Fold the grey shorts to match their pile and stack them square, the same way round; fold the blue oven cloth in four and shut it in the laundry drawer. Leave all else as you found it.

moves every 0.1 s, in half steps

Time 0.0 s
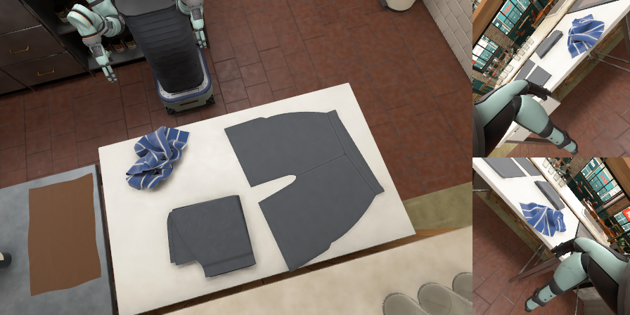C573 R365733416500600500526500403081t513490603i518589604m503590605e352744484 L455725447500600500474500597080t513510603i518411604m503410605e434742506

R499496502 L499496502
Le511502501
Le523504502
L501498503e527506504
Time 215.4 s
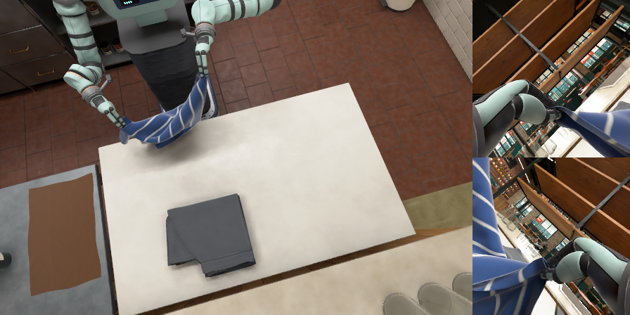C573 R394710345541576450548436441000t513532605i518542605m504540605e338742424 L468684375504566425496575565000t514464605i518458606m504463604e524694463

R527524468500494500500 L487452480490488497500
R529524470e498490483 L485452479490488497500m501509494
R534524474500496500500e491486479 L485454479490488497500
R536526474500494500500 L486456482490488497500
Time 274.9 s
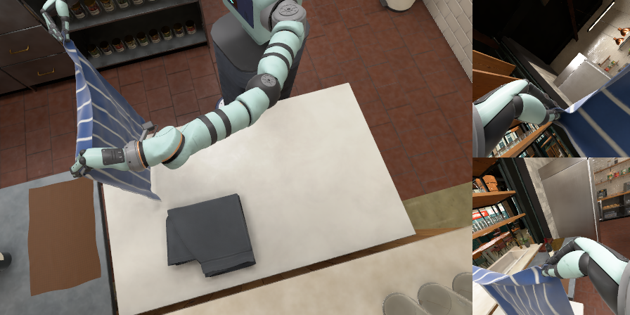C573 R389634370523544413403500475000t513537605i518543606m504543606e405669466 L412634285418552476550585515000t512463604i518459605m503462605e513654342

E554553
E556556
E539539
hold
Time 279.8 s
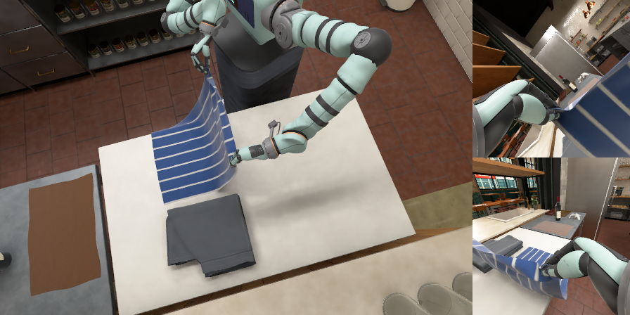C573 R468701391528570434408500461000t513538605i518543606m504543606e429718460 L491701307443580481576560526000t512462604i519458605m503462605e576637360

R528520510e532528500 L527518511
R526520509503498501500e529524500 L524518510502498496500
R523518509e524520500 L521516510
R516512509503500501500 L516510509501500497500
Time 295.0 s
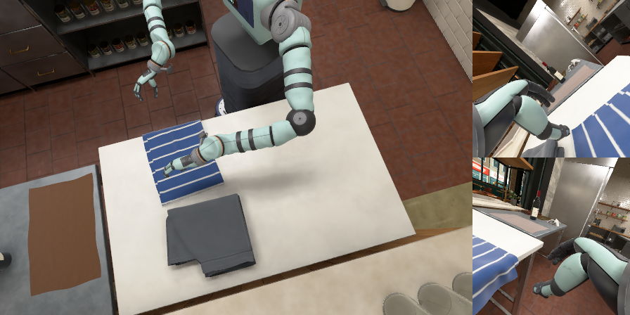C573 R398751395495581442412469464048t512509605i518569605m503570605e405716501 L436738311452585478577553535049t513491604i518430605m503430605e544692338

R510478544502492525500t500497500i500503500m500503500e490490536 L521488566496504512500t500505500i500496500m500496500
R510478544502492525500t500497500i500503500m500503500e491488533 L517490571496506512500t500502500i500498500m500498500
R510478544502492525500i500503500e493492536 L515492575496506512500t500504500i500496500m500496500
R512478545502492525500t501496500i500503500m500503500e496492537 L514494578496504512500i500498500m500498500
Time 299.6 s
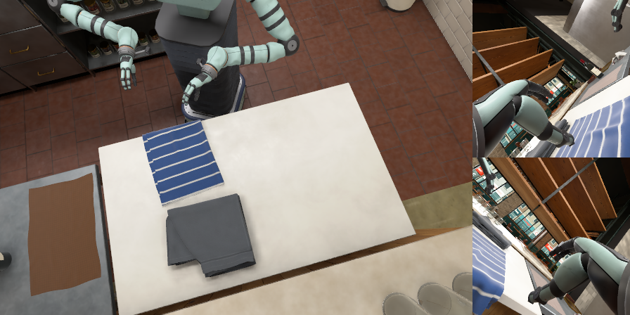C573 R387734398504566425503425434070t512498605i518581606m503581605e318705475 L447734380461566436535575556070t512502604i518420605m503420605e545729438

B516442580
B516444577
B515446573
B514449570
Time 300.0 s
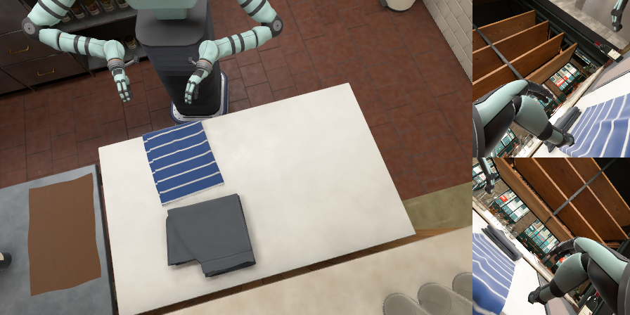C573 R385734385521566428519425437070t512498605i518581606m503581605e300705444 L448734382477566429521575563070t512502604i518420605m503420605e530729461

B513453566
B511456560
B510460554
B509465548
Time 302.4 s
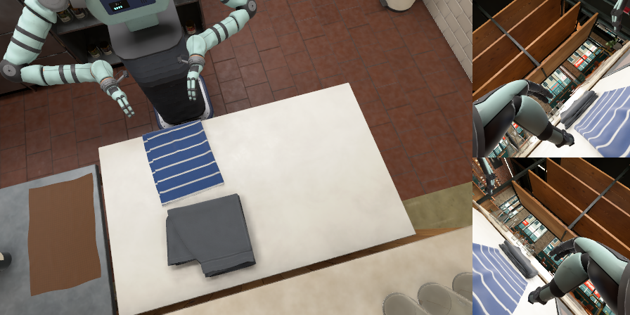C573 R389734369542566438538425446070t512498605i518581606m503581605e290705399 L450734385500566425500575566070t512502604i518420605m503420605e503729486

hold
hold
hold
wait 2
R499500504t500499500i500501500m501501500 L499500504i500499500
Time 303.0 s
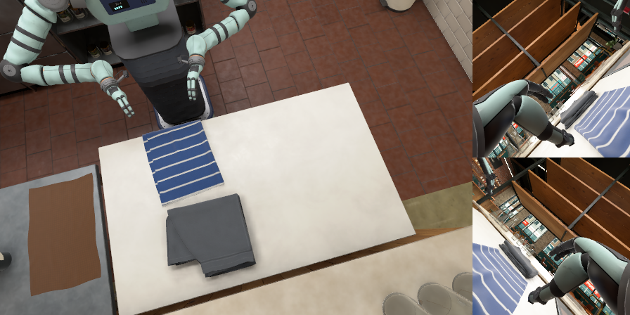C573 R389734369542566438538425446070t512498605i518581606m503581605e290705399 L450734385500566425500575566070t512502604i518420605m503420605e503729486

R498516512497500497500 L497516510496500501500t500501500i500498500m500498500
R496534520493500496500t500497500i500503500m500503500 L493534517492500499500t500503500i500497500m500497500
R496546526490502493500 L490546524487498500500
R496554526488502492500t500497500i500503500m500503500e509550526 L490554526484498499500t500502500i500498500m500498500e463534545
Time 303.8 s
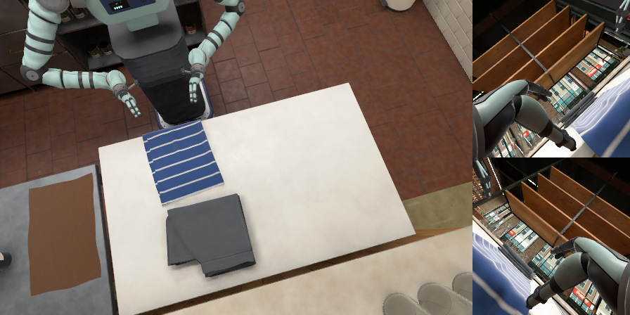C573 R389756376548549427527413459081t512493604i518586605m503586605e294723409 L447756391501550413499587550080t512507604i518414605m503414605e490740499

R503570503481500488500 L495570503475498500500i500499500
R503566503479500487500 L494566500475500500500t501502500i500499500m500498500
R504562501481502488500 L494560498477500499500
R504556499483502488500t501499500i500504499m500501500 L497554497479500500500i500499500
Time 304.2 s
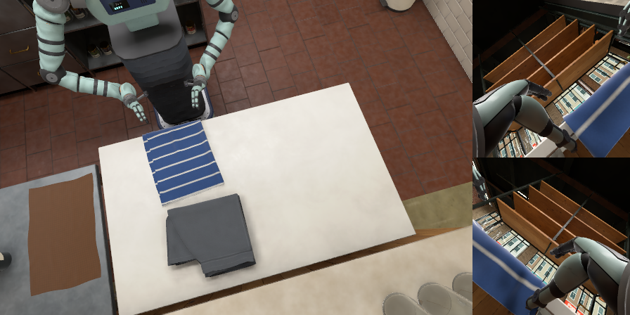C573 R390771376552532421518405473081t512491603i518584606m503588605e303735416 L446771391502532405499595532080t513509604i518413605m503412605e482746494

R504548499485500489500 L497548497481500500500t500501500
R504538499486500491500 L497540497484500499500e468512461
R502522501 L499520497e484504472
L500504500e497500491
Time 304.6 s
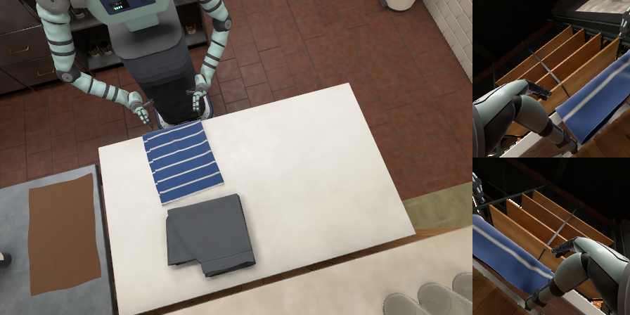C573 R391779375554521418511402483081t513491604i518588605m503589605e312742421 L446779390502521402500598521080t513510603i518413605m503412605e475748487

L499498502500500500500
hold
hold
hold
Lt500502499i500495498m500498499
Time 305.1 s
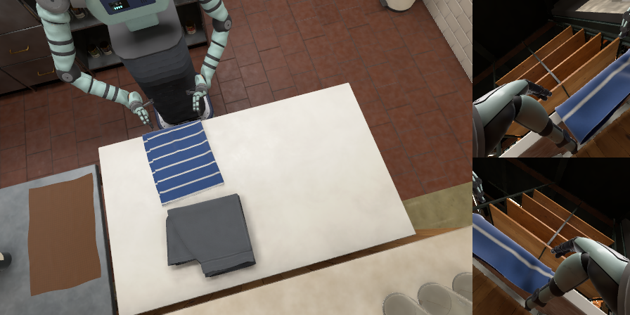C573 R391779375554521418512402482081t513491604i518588605m503589605e312742421 L446779390502521402500598521080t513510603i518413605m503412605e475748486

Lt500510496i500487494m500492496
Lt500516491i500481489m500487493
Lt499518488i500481487m500482489
Lt498513489i500489491m500487491
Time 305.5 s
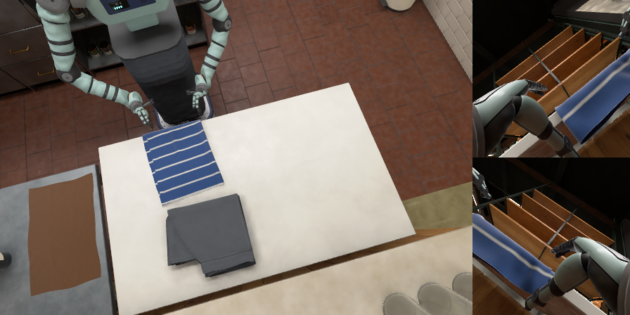C573 R391779375554521418512402482081t513491604i518588605m503589605e312742421 L446779390502521402500598521080t512527594i518395596m503396597e475748486

Li500493493m500490492
Li500496496
Lt501501498i500497497
R500496500 Lt502498502i500503502m500503503
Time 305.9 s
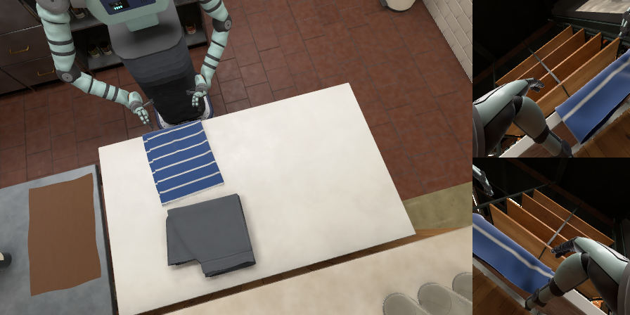C573 R391779375554521418512402482081t513491604i518588605m503589605e312742421 L446779390502521402500598521080t512531589i518390590m503390591e475748486

R501496498 L499498497t501498502m500501501
R502496494497502501500 L495500494501498498500t501492506i499508505m500504502
R502496492 L494500492t500498502i500501500m500501500
R502496492 L497500491501498498500t500494504i500504502m500504502
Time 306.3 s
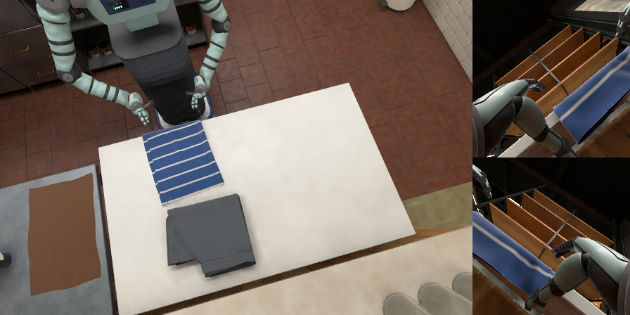C573 R391779374553521418512402483081t513491604i518588605m503589605e313742421 L445780388503521402501598521080t513526593i518396594m503393593e474749485

R502496492497502501500 L497500491499498497500t500502498i500498499m500501501
R502498494 L494500492499498497500t500499500i500501501
R502498494499502502500 L494502492501498498500t500493504i500505503m500502501
R502496492499502504500 L496502492501498498500t500499502i500501502m500502503
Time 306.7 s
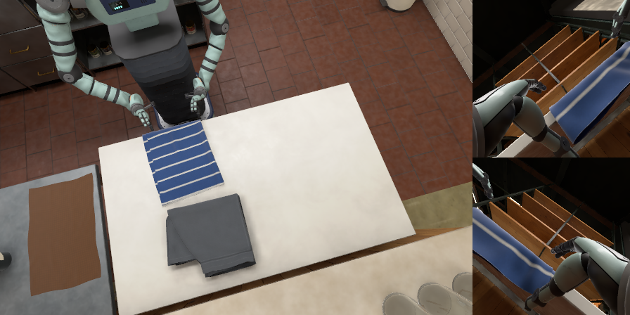C573 R392779372551520417513402484081t513491604i518588605m503589605e314742420 L444781386505521402502598521080t513524594i518397595m503394594e472749483

R502496492 L496500492501498498500t500496503i500503502m500503501
R502498494499502502500 L496500492501498496500t500504498i500498499m500500501
R502498494499502502500 L496500492t500498501i500503502m500502501
R502496494497502501500 L494500492501498498500t500491504i500507503m500504502
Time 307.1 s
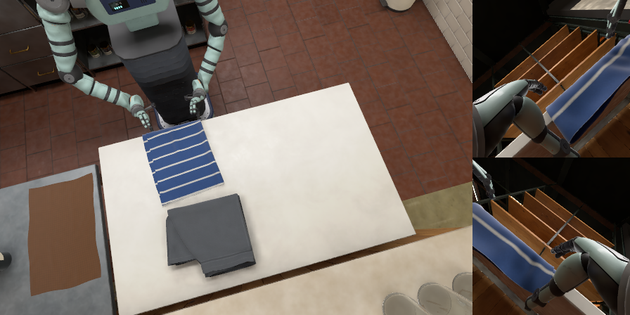C573 R392779370550521416515402485081t513491604i518588605m503589605e314742419 L443781384506521402504598521080t513522596i518399597m503397596e471749481

R502496494497502501500t500499500 L495500490501498498500t500501500i500499500m501500500
R502496492499502502500 L497500491499498497500i500497499m500500501
R504496493499502502500 L496500492499498497500t500505497i500496498
R504496493499502504500 L497498491501498496500
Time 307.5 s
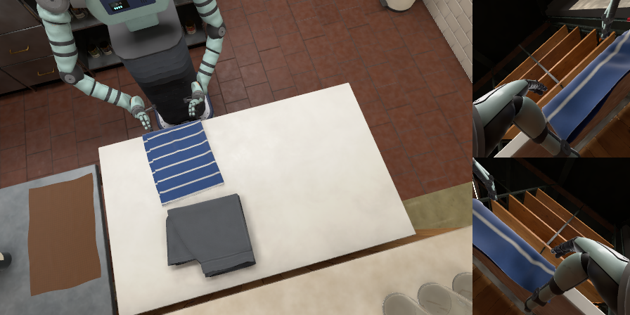C573 R393779368548521415516402485081t513490603i518588605m503589605e316742419 L442782381508521403505598521080t513523596i518398597m503398598e468750479

R502496492 L497498491501498496500
R502498494497502501500 L497498491501498498500
R504498495497502501500 L499498491501498498500
R504496493499502502500 L499500491501498498500t501500500
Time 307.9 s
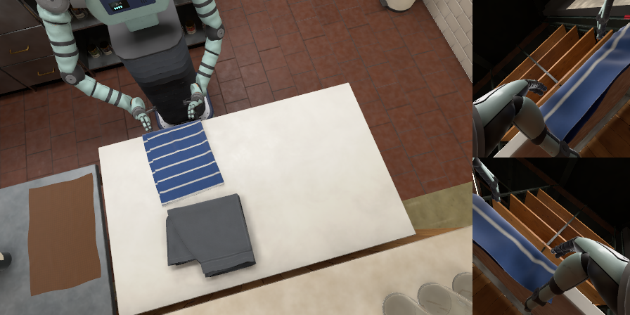C573 R394779366547520414517402487081t513490603i518588605m503589605e317742418 L442782379510521403507597522080t512522596i518398596m503398598e467750476

R504496493499502502500 L499498491501498498500
R504498493499502504500 L499496491501498498500
R504498493499502504500 L499498491501498498500
R504496493499502502500 L499498491499498497500
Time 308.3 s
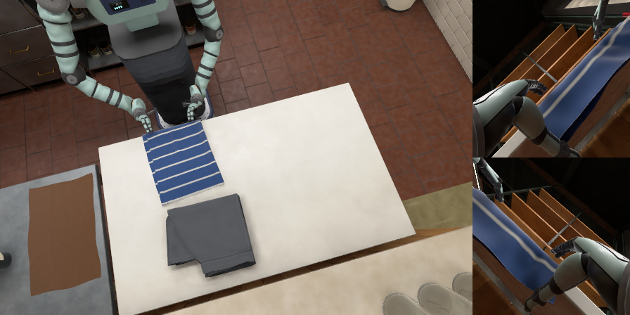C573 R395779364545521413519403487081t513490603i518588605m503589605e318742417 L442782376512521403508597522080t513522596i518398596m503398598e466749474

R504496493 L499496491499498497500
R504496493499502502500 L499498489501498498500
R506496494 L499498489
R506498494 L501496492
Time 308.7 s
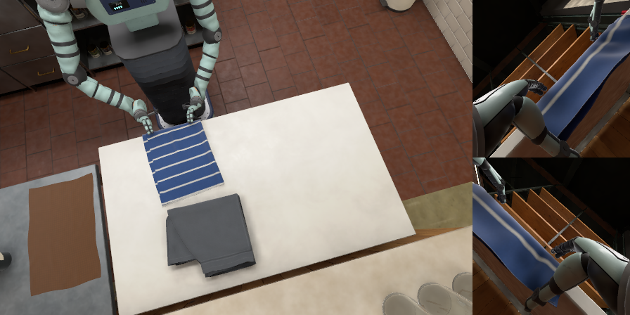C573 R396779362544521413520403487081t513490603i518588605m503589605e320742417 L442783374513521403509597522080t513522596i518398596m503398598e464749472

R504498493 L501496492
R504496493 L501498490
R504496493 L501498490
R504498493 L499496491
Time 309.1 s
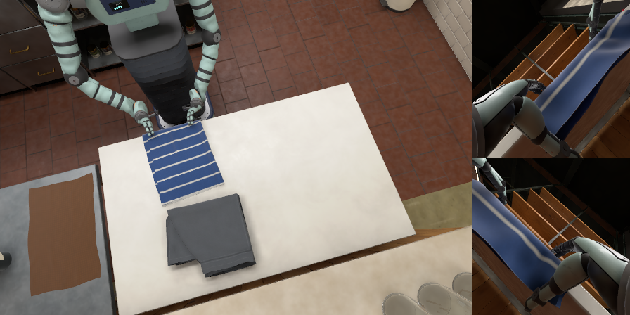C573 R397779360544521413520403487081t513490603i518588605m503589605e321741416 L442783372513521403509597522080t513522596i518398596m503398598e463749469

R506498494 L499496491m500501500
R506496494 L501498490
R507496492 L501498490
R505496491 L501496492
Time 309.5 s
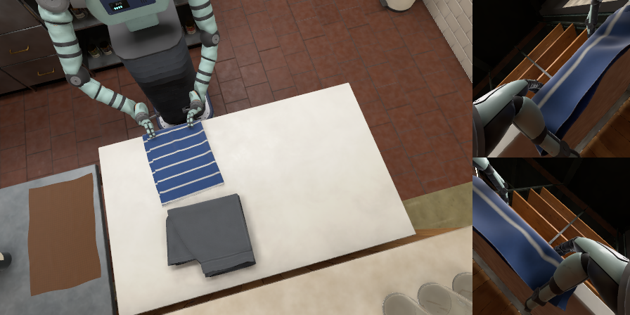C573 R398779358544521413520403487081t513490603i518588605m503589605e323741415 L442783369513521403509597522080t513522596i518398596m503399598e462748467

R504496493 L501496492t500500501i500501501m500500501
R506496494 L501496492
R506496494t500501500 L501498492t500499501m500501501
R505496497 L499496496t500497501i500501501
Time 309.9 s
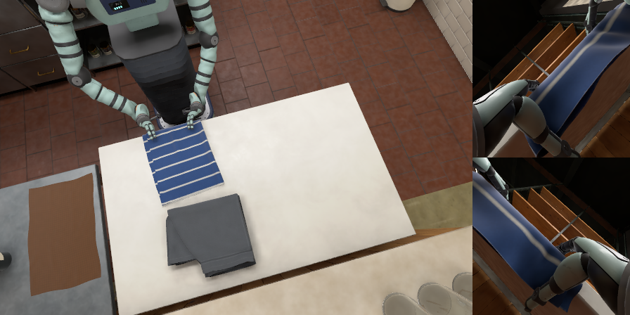C573 R400779356544521413520403487081t513490603i518588605m503589605e325741415 L442783367513521403509597522080t513522597i518399597m503399599e461748465

R502494501t500502501i500498501m500498500 L499492502t500493503i500504502m500503501
R499492504t500505502m500499500 L500490506t500497502i500504503m500504503
R498490506t500502501i500499500 L499490508t500496502i500504502m500502501
R498492508t500501500i500499500m500499500 L499490510t500502500m500502502
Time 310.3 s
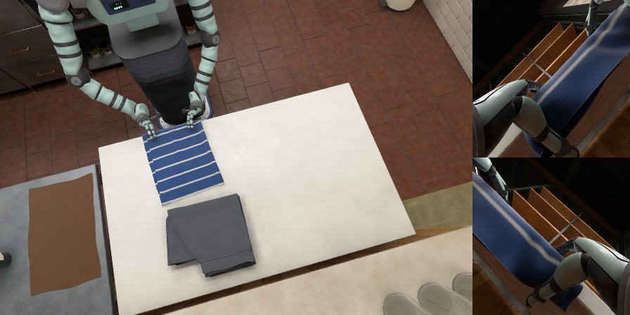C573 R400778356544521413520403487081t513494605i518586605m503588605e324741414 L442781367513521403509597522080t513518599i518403600m503402601e462748466

R498494508m500498500 L498492512t500499501i500503502m500503502
R495496509i500499500 L498494512t500499501
R494496511 L498494514t500495502i500504502m500503501
R496496511t500502500i500498500 L498494514t500500499i500502501m500502501
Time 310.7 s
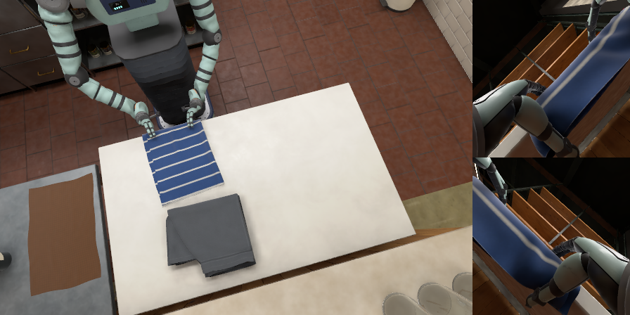C573 R399777358544521413520403487079t513493604i518585605m503586605e322741415 L442780370513521403509597522080t512515601i517407602m503405602e464748469

R497496510m500498500 L498496512t500496502i500502501
R497496510 L498496512t500489503i500507502m500504501
R499496510 L496496511t500501500i500501501m500501501
R499496510 L496496511t500499500i501500500
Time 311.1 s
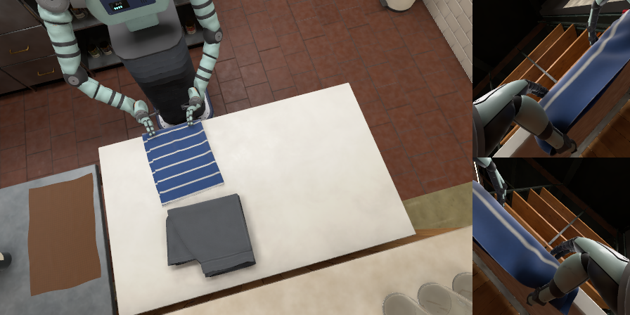C573 R398777360544521413520403487076t513495604i518583605m503584605e321741415 L441780372513521403509597522080t512509603i517411604m503408603e465749471

R497496510 L498496514t500493502i500505502m500503501
R496494511t499503500i500497500m500498500 L498494514t500499501i500502501m500503501
R497494510t499504501i500497501m500499500 L498494512t500499501i500502501m500505501
R495496509499500497500t500510501i500494501m500497500 L498494512t500501500i500502501m500499500
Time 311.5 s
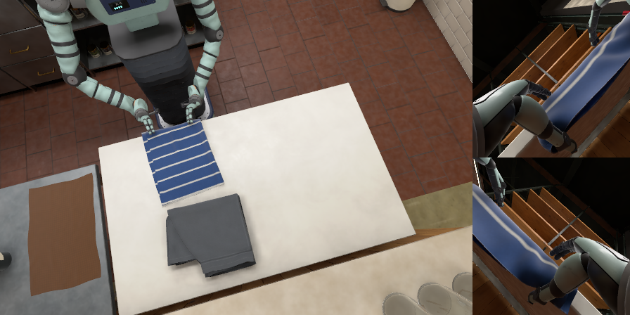C573 R398777362544521413520403487071t513498605i518581606m503583605e320741416 L441780375513521403509597522080t512510603i518412605m503411605e466749474

R495496509t500501500i500499500m500499500 L498496512t500496501i500509502m500501500
R495496509501498498500t500505500i500497500m500498500 L498496512499502502500t500501500i500501501m500501501
R498496508t500496499i500502499 L498494512t500501500i500498499
R498496508t500501500i500498500m500496500 L498494512t500496500i500500499m500502500
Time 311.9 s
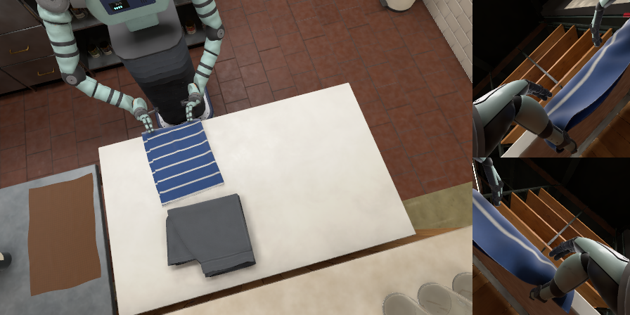C573 R397776364545521413519403487066t513501605i518579605m503581605e319741417 L440779377512521403508597522080t512509604i518415605m503412606e467749476

R497496510t500502500i500499500m500498500 L498494512499500502500t500495501m500505500
R497496510501498498500t500500499i500499500m500499500 L498494512
R497496510t500502500i500499500m500499500 L498494512t500497500i500502500m500501500
R496496507t500509500i500494500m500496500 L498494512499502502500t500499500i500500501m500502500
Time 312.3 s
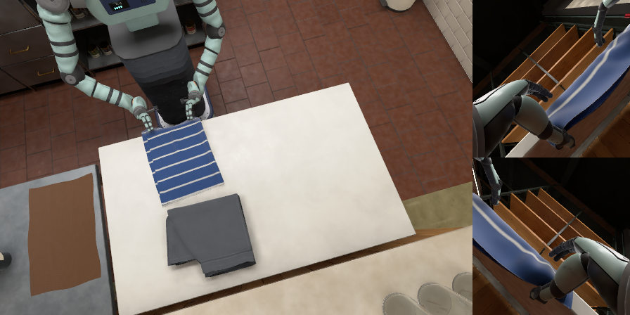C573 R396776365546521414518403486063t513502604i518577606m503579605e317741417 L440779379512521403507597522075t512504604i518418605m503416605e468750478

R496496507t500504500i500498500m500497500 L498494512t500497500i500504500m500504500
R497494510501498498500i500497500m500495500 L498492514t500496500i500505500m500505500
R497494510t500505500i500496500m500497500 L498494514t500496500i500503500m500505500
R496496507t500499500i500501500m500499500 L498494512499502502500t500495500i500501500m500502500
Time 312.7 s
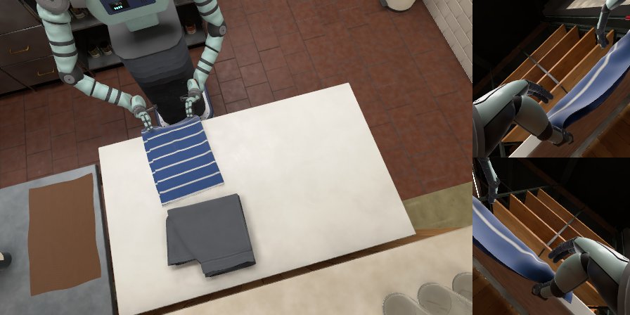C573 R395776367547521414517403486051t513509604i518572606m504574605e316741418 L439778382511521403506597522065t513499605i518422606m503421605e469750481

R498496508501498498500t500502500i500496500m500495500 L498492512t500499500
R497494510t500504500m500498500e497496495 L498494512499502502500t500495500i500504500m500505500
R495494509t500501500i500501500m500499500 L498494512t500495500
R495496509501498498500t500504500i500497500m500495500 L498494512499502502500t500490500i500508500m500509500
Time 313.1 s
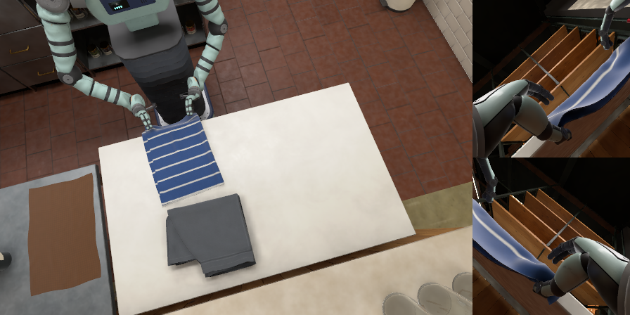C573 R395775368548521415517402486048t513511605i518571606m504571605e315741417 L439777384509522403505597522056t513495605i517426606m503425605e471749483

R495496509501498496500t500504500i500496500 L500494513499502504500t500495500i500509500m500505500
R495494509501498496500i500490500m500491500 L501494511499502504500t500493500i500511500m500508500
R495496509501498498500t500504500i500495500m500495500 L499494508499502502500t500498500i500507500m500508500
R498498508501498498500t500504500i500494500m500495500 L499496508499502502500t501490499i500504499m500504499
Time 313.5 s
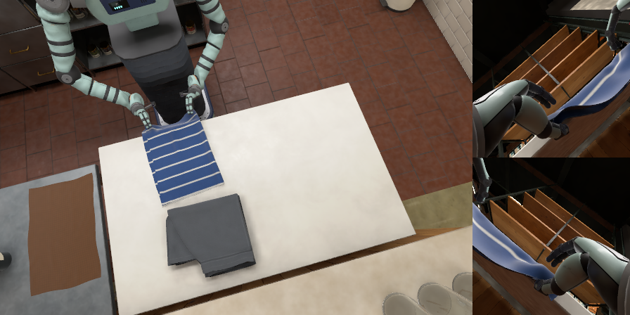C573 R394775370550520416515402485036t513515605i518563606m504563605e313741418 L439776386507522403504598522040t513488605i517437606m504435605e472749485

Ri500496500m500496500 Lt500501500i500503500m500501500
Rt500501500i500498500m500499500 L499496502t500496500m500504500
Rt500507499i500494499m500497499 Lt500495500i500504500m500503500
Rt500501500i500499500m500499500 Lt501480496i500512497m500507499
